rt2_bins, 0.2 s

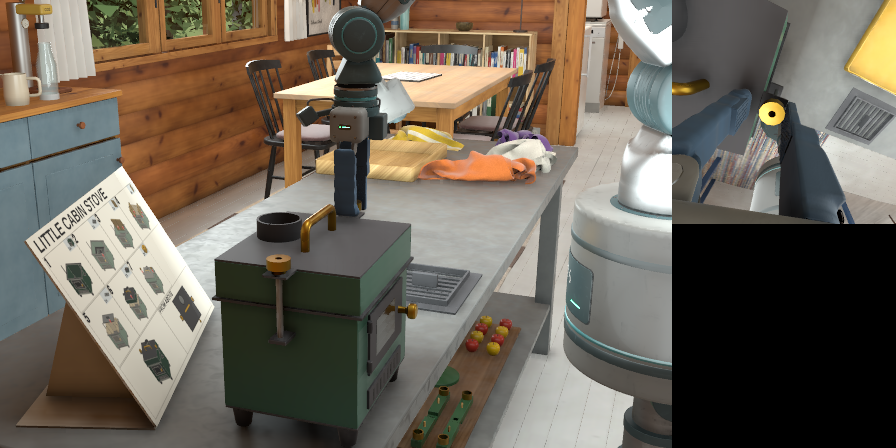R 519 68 256, 0 -1 -100, -22 -98 0, 41. Base. Camera 479 1291 590, 5 -96 -29, -100 -5 0

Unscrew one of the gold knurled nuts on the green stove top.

0 125 127 127 128 128 78 139 128 128 128
